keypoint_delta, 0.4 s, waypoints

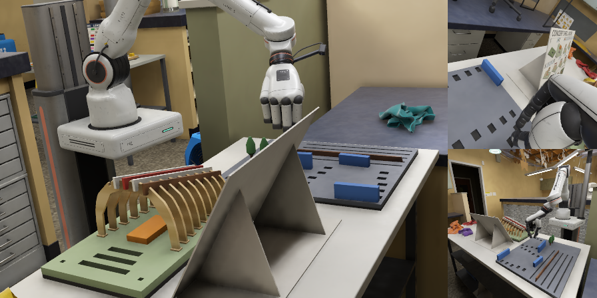R 147 448 1440, 4 100 0, -13 0 -99, 0, tips 21 52 177, 23 80 178, 9 62 106, -14 57 94, -30 55 85. Base. Camera 575, -3 31 95, 100 10 0

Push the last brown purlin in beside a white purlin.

R603538603517499485498498482t500500500i500500500m500500500r500500500l500500500 B500500500
